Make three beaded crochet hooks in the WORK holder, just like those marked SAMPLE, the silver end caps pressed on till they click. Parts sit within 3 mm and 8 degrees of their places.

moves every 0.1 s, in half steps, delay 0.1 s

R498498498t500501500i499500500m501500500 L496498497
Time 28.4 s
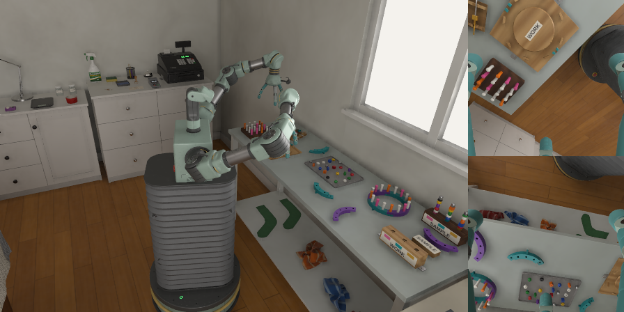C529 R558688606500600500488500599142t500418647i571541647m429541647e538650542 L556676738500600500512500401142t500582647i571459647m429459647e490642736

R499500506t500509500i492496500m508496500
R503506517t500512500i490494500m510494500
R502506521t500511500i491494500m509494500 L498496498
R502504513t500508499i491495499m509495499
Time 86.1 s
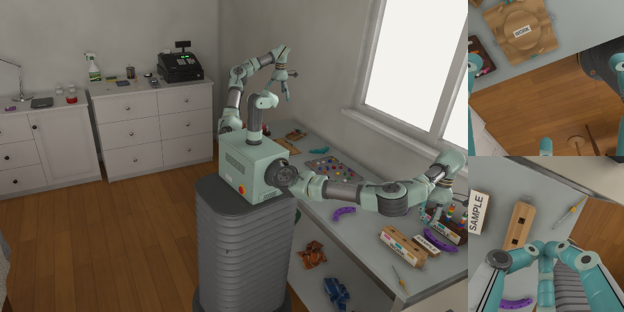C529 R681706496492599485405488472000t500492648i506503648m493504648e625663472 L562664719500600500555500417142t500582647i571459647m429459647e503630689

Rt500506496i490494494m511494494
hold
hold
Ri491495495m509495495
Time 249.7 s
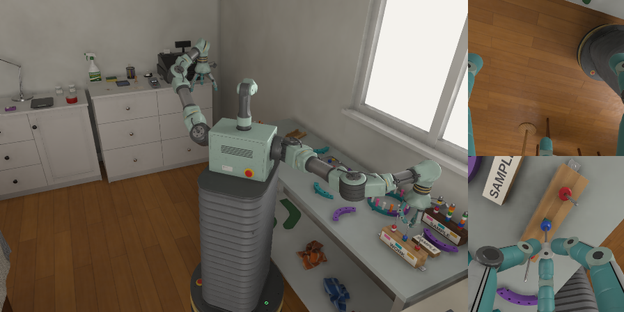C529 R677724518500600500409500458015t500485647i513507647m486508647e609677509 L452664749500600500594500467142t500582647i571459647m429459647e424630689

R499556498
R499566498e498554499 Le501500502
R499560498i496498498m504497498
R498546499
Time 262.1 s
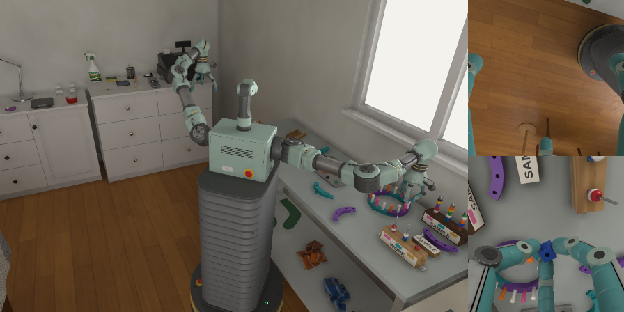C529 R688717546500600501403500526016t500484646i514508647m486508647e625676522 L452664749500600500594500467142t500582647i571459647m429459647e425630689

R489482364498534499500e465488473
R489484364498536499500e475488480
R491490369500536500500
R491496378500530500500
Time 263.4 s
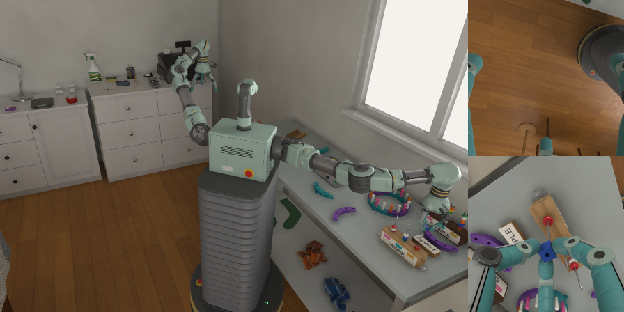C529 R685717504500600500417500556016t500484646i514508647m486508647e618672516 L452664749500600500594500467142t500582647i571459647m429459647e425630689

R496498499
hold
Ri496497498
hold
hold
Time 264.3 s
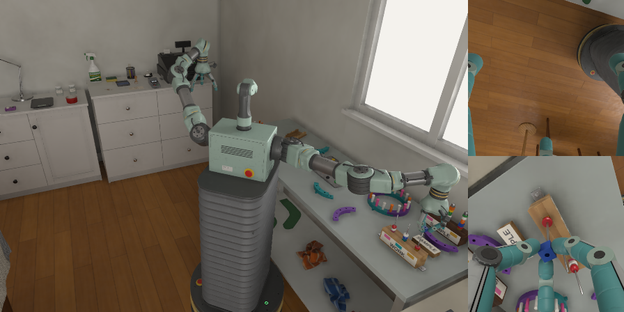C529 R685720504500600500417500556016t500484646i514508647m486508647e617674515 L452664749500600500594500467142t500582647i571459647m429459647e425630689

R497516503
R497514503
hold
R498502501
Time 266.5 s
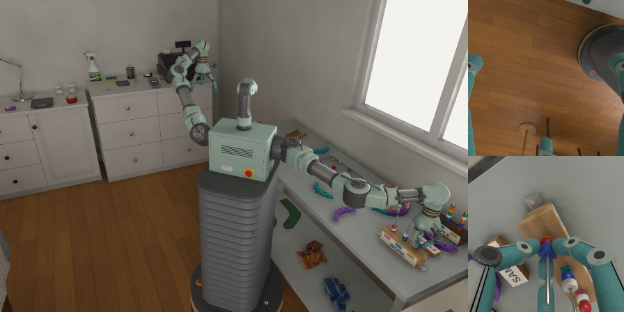C529 R685740504500600499417501556016t500484646i514508647m486508647e615687513 L452664749500600500594500467142t500582647i571459647m429459647e424630689

Rt500498500i502500500m498501500
hold
hold
R498494499i501501500
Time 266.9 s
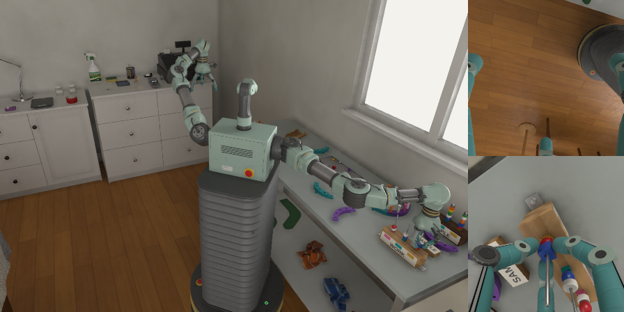C529 R685740504500600499417501556020t500482647i516508647m484509647e615687513 L452664749500600500594500467142t500582647i571459647m429459647e424630689

R498480499
R498458499
R498426499
R497402503
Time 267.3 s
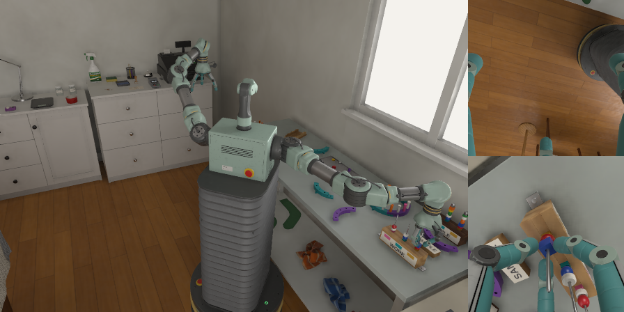C529 R685734504500600499417501556021t500482647i516509647m484509647e615683513 L453664749500600500594500467142t500582647i571459647m429459647e424630689

R501396525
R507406552
R513438586e520470517
R517468610e529494521
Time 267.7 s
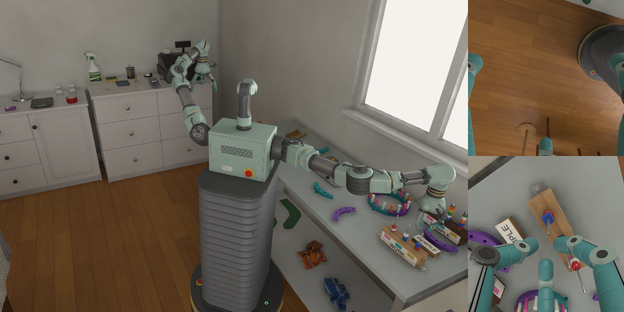C529 R686718512501600499417501556021t500482647i516509647m484509647e617672515 L452664749500600500594500467142t500582647i571459647m429459647e424630689

R521492623e536512525
R522504627502502499500
R521510627
R519512628
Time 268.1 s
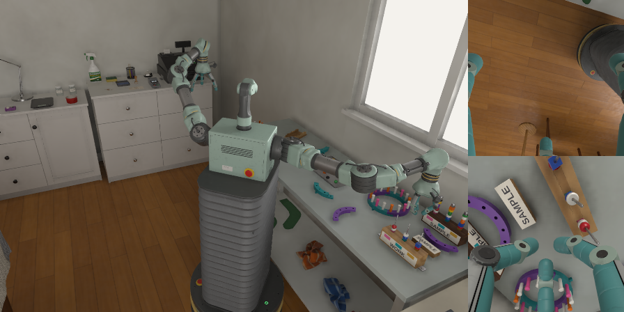C529 R690718534501600499417501556021t500482647i516509647m484509647e623675520 L453664749500600500594500467142t500582647i571459647m429459647e424630689

R519512628e553522547
R521514627e558522556
R519514628e557522558
R517516628e556518565
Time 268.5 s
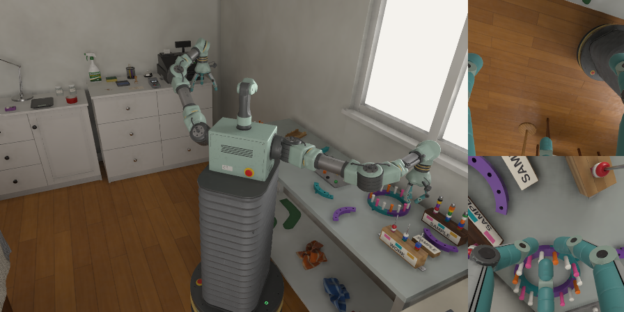C529 R694721554500600499417501556021t500482647i516509647m484509647e630677526 L452664749500600500594500467142t500582647i571459647m429459647e424630689

R513512630e550514565
R508514629e552514570
R502514629e548514571
R498514630
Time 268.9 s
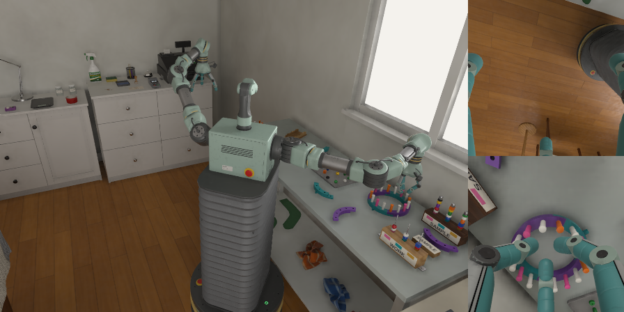C529 R696724577500600499417501556021t500482647i516509647m484509647e639680537 L452664749500600500594500467142t500582647i571459647m429459647e424630689

R494516629
R490516628
R483516628
R477516628
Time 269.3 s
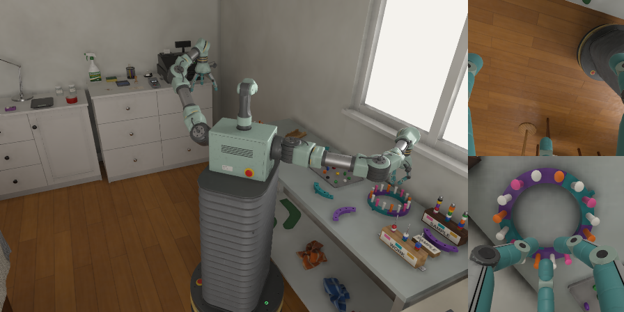C529 R696727601500600499417501556021t500482647i516509647m484509647e646682550 L453664749500600500594500467142t500582647i571459647m429459647e424630689

R472516625500502500500
R466516625
R461516624
R454516622
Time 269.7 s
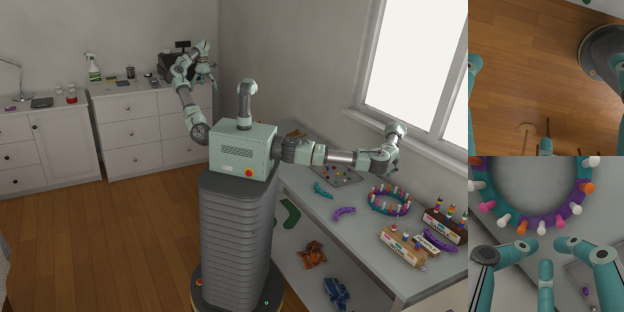C529 R691731623500600499418501557021t500482647i516509647m484509647e651682564 L452664749500600500594500467142t500582647i571459647m429459647e424630689

R449516619
R447516618e511502588
R444518616e510504591
R444522616e505506596
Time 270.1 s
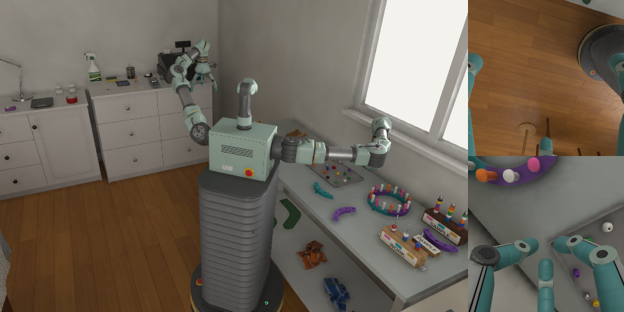C529 R681735647500600499418501557021t500482647i516509647m484509647e654682583 L452664749500600500594500467142t500582647i571459647m429459647e423629689

R444528614e500510600
R446532614
R451542602
R459552587502500499500
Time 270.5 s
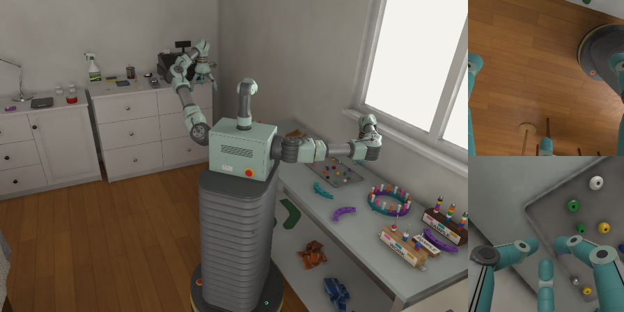C529 R673740665500600499418501557021t500482647i516509647m484509647e654684596 L452664749500600500594500467142t500582647i571459647m429459647e424630689

R471554556
R482544530
R491526511
hold
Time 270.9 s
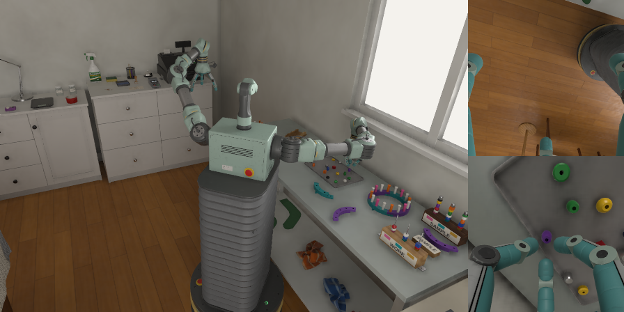C529 R668749676500600499418501557021t500482647i516509647m484509647e653688606 L452664749500600500594500467142t500582647i571459647m429459647e424630689

hold
R499498498
hold
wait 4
R499496498
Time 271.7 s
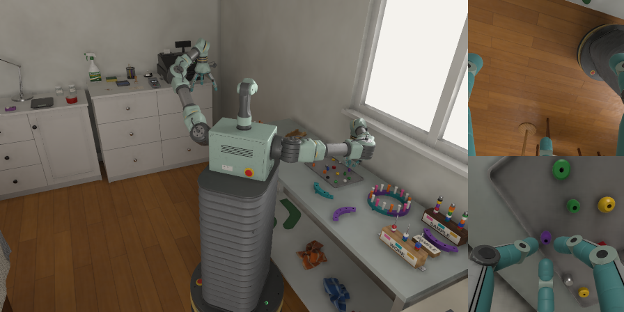C529 R668750676500600500418500557021t500482647i516509647m484509647e653689607 L452664749500600500594500467142t500582647i571459647m429459647e424630689

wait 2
R499508496
R498518494500498500500
R498528494
R499532496
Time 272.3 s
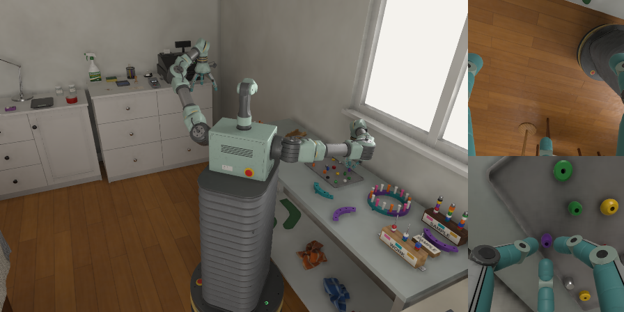C529 R669752675500600500418500557021t500482647i516509647m484509647e652690607 L452664749500600500594500467142t500582647i571459647m429459647e424630689

R499528498
R499522498
R498510499
hold
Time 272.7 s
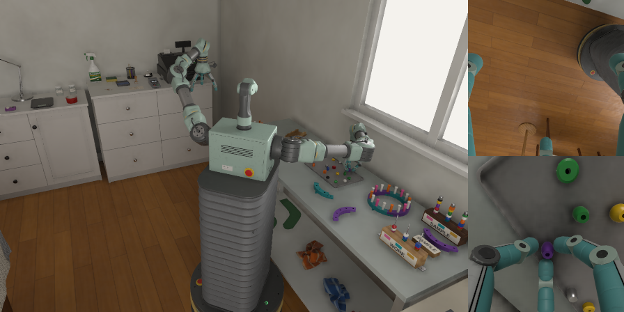C529 R669758675500600500418500557021t500482647i516509647m484509647e652692607 L452664749500600500594500467142t500582647i571459647m429459647e424630689

hold
hold
Rt500504500i495498500m505497500
Rt500505500i495497500
Rt500505500i495497499m505497499
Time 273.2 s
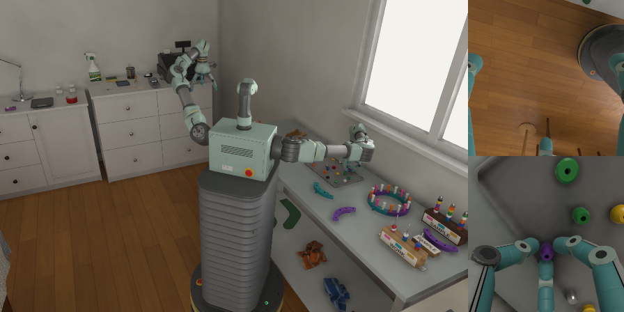C529 R669758675500600500418500557017t500484647i515508647m486508647e652693607 L452664749500600500594500467142t500582647i571459647m429459647e424630689

Rt500505500i494497499m506497499
Rt500502499i496498498m504498498
Rt500503498i495497497m506497497
R499494498
